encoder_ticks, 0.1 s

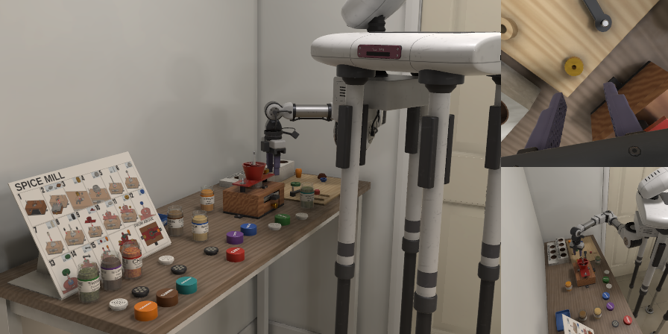R joints 66 92 -88 120 -87 91 -21, 656 -37 103, 0 0 -100, -97 24 1, 42. Torso joints 688. Base. Camera -942 1361 620, 76 -61 -23, -63 -78 0
2793,3091,1046,3418,1056,3081,1804,42,688,0,0,2048

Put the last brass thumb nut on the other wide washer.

2805,3060,994,3405,998,3046,1644,42,688,0,0,2048
